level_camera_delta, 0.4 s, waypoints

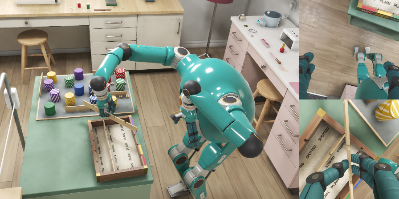R -145 1114 1245, 16 96 22, 54 -27 80, 0, tips 0 -7 145, 12 8 146, -12 8 146. L 208 995 1014, 0 100 1, -43 -1 90, 126, tips 0 75 145, 12 -74 147, -12 -74 147. Base. Camera 1242, 4 63 78, 100 -6 0

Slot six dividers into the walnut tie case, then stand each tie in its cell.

R547500431497550503500t500528482i500478488m500478488 L500500500 B500500500
